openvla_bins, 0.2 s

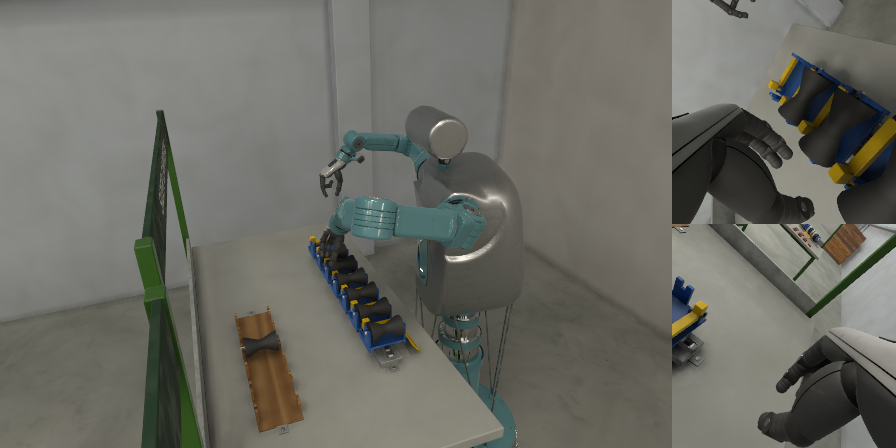R -18 -120 1846, 5 91 41, -97 14 -20, 15, tips 15 26 124, 15 68 126, 6 43 74. L -23 105 1461, -22 92 33, 29 38 -88, 45, tips 15 -17 124, 21 -77 125, 4 -78 126. Base. Camera 849, -5 -91 -42

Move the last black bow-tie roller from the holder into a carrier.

128 125 135 128 128 128 40 128 128 128 128 128 128 128 128 128 104 147 99 128 128 125 122 128 128 128 128 128 128 128 128 128 128 128 128
